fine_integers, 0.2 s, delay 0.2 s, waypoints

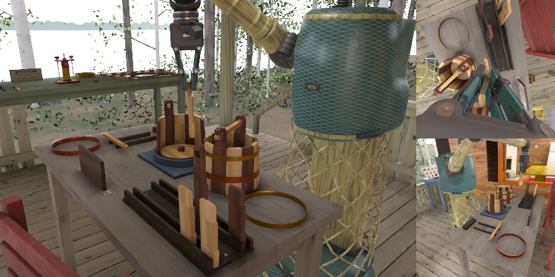R 793 3 1132, -3 2 -100, 81 -59 -3, 11. Base. Camera 1326 687 1271, -63 -71 -32, -75 66 1
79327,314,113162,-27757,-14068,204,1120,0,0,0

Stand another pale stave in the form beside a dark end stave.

74258,-7611,108341,-28891,-11522,237,34,-2,1,1
